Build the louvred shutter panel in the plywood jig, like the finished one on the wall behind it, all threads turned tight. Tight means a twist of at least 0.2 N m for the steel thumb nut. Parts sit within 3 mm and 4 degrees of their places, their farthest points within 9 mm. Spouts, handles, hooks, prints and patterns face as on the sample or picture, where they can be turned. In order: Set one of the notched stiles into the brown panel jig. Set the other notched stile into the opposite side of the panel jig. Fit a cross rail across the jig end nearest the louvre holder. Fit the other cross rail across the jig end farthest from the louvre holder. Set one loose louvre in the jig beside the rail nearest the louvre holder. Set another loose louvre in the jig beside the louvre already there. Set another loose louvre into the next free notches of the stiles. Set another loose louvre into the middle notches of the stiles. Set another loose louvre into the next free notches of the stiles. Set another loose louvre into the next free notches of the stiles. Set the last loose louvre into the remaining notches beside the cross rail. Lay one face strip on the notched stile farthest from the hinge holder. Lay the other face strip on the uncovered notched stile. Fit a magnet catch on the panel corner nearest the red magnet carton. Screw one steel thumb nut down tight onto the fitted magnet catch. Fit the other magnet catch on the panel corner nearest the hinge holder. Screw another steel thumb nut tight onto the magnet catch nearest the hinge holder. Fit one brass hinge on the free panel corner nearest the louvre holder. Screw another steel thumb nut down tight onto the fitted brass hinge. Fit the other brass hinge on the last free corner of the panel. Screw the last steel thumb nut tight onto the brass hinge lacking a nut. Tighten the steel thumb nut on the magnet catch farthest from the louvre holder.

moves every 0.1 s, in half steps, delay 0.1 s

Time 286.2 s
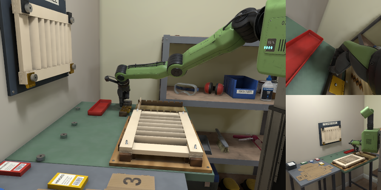C514 R476589555499600500509500600017t515525624i515570625m506543569r490540562e545526506

R500496500
R500482500501500498500m500500497r500501497
R500462500501502496500
R498442499501506496500
R499430497501510498500m500501498r500501499
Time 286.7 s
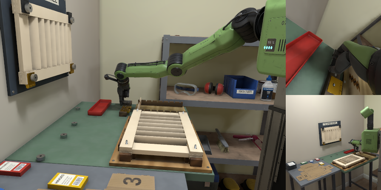C514 R476585555500600500510500600017t515525624i516570625m507543565r490541557e545525507

R500424500500512500500
R502428501500512500500
R503456499500508500500
hold
hold
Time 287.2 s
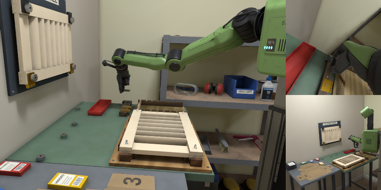C514 R476568555501600501519499598017t515525624i516570625m507544563r490542556e543521510

hold
B497500505
B488500518
R503498499 B476499537
R504496499t503517496r500501499 B466498558
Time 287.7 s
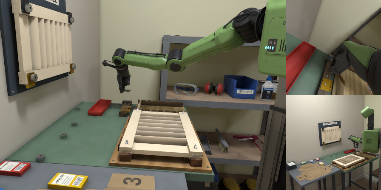C514 R477568553502600501518499598017t515525624i516570625m507544563r490542556e545521510

R504494495 B459497571
B457496575
B459496572
B464496560
B473497544
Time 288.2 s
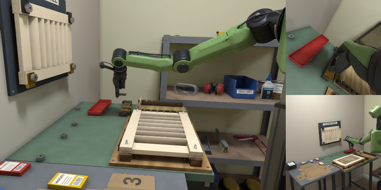C514 R473568523501600501495499600018t517525624i516570625m507544563r490543555e548521497

R497500501 B486498525
R497502501 B501498513
B517498516
B532499532
R494502492 B544500549
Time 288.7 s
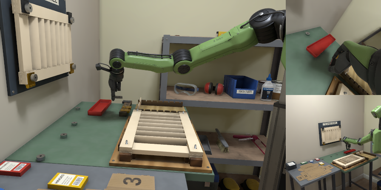C514 R467568506501600501485500599017t517525624i516570625m507544563r490543555e546521489

B553501560
B556501564
R503498497t500517495 B553501562
B545501555
B533500542
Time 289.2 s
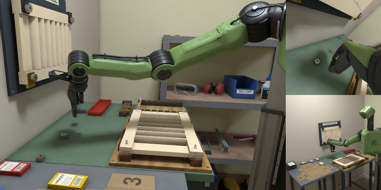C514 R437568443501600501464499593017t516525624i516570625m507544563r490543555e520521445

R504494508 B519499525
hold
R501496511
hold
hold
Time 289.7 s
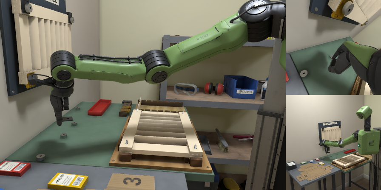C514 R433568425501600501458499591017t515525624i516570625m507544563r490543555e513521428

hold
hold
hold
B500500500
R500492500e500494500
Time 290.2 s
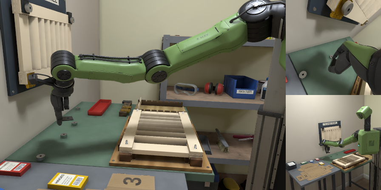C514 R432568426501600501459499591017t515525624i516570625m507544563r490543555e513521428

R501482498e500482500
R500470500e500470500
R502458501e500462500
R502448501e499456502
R500448500e499454502
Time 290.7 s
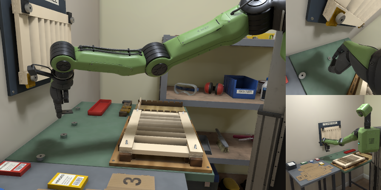C514 R432560426501600501459499591017t515525624i516570625m507544563r490543555e513515428

R500454500e500456500
R502456501e500458500
R502456501e500458500
R502458501e500458500
R501458498t502517496i502482495e500458500
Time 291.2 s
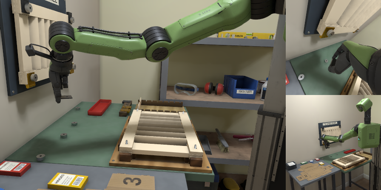C514 R432547426501600501459499591017t515525624i516570625m507544563r490543555e513503428

R501458498e500460500
R500462500e500462500
R502462501e500462500
R502460501e500460500
R502456501e500458500
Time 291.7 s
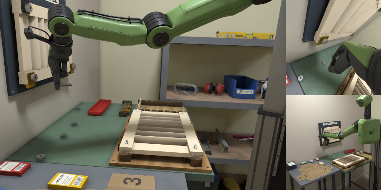C514 R432537426501600501459499591018t516525624i515570625m507544563r490543555e513492428

R500456500e500458500
R500460500e500460500
R500468500e501462498
R503478499e503468499
R503490499
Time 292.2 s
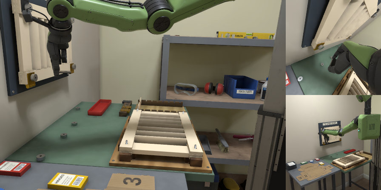C514 R432526426501600501459499591018t516525624i515570625m507544563r490543555e513480428

hold
hold
hold
hold
R519514493502508501500
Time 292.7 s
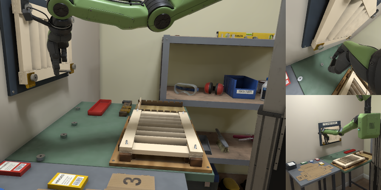C514 R432526426501600501459499591018t516525624i515570625m507544563r490543555e513479428

R538536487504516501500
R556554482503522503500
R567562480505524504500
R574568480505524504500
R576568480503524505500
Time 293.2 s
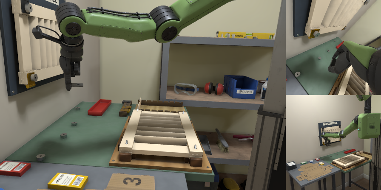C514 R445539422499600504475495597018t516525624i515570625m507544563r490543555e518487429

R576566480502522507500
R576566480502518507500
R574566480500516506500
R574566480498516506500
R573568481496516505500
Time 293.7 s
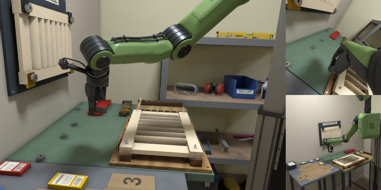C514 R466557416493600506493493600018t516525624i515570625m507544563r490543555e529500431

R573566483496516505500
R564560485496514505500
R552552487494510504500
R537540491494506504500
R525526493497504503500
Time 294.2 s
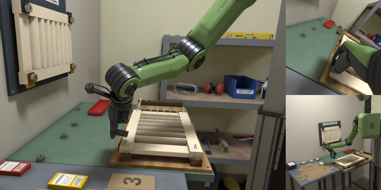C514 R482573413488599504506497600018t516525624i515570625m507544563r490543555e541510431

R514514496
R505504497500502500500
hold
hold
R499506497499498497500
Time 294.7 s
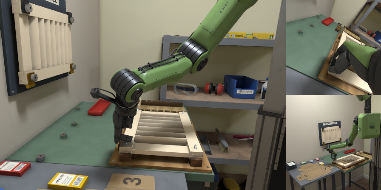C514 R485576412487599503508498600018t516525624i515570625m507544563r490543555e543511431

R497512497
R499512497498498499500
R499508497
R498504499
R498502499
